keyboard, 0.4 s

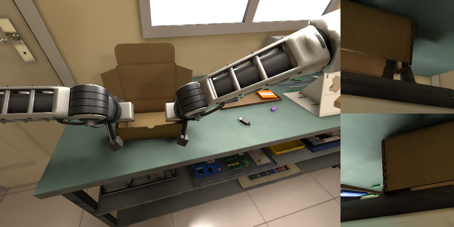R 34 332 357, -7 80 60, -99 0 -11, 9. L -162 315 333, -5 78 62, -99 2 -11, 13. Base. Head 6 41. Camera 1134, 0 66 75, 100 0 0

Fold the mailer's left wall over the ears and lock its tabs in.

R> x9 L> w1 x9
